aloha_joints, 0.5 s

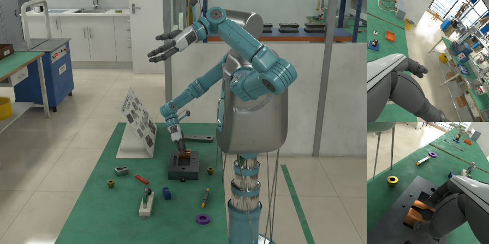R joints 48 29 -74 97 84 -62 -30, 306 -23 82, -34 -1 -94, 1 100 -1, 21, tips 15 22 124, 16 71 125, 6 45 63. L joints 50 116 5 120 -94 81 -35, 367 461 699, 94 -20 -28, -10 -94 33, 96, tips 15 12 123, 21 -106 124, 4 -106 125. Torso joints 379. Base. Camera 197 1816 983, 6 -93 -38, -100 -6 -1
[0.877, 2.030, 0.087, 2.095, -1.640, 1.408, -0.608, 1.00, 0.015, 0.012, 0.123, 0.021, -0.106, 0.124, 0.004, -0.106, 0.125, 0.833, 0.510, -1.299, 1.688, 1.473, -1.077, -0.519, 0.22, 0.015, 0.022, 0.124, 0.016, 0.071, 0.125, 0.006, 0.045, 0.063, 0.379, 0.000, 0.000, 0.000]

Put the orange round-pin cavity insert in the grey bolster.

[0.879, 2.030, 0.087, 2.095, -1.640, 1.408, -0.608, 1.00, 0.015, 0.012, 0.123, 0.021, -0.106, 0.124, 0.004, -0.106, 0.125, 0.810, 0.499, -1.304, 1.638, 1.475, -1.059, -0.568, 0.06, 0.017, 0.038, 0.120, 0.017, 0.055, 0.121, 0.006, 0.045, 0.063, 0.379, 0.000, 0.000, 0.000]
